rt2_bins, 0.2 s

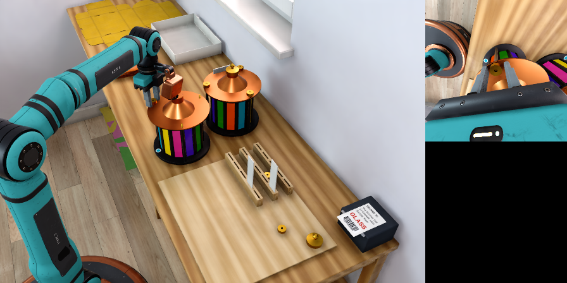R 545 291 187, -1 0 -100, 90 43 -1, 35. Camera 84 -806 1072, 39 62 -68, 83 -56 -3

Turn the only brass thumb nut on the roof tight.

0 128 128 129 129 127 211 175
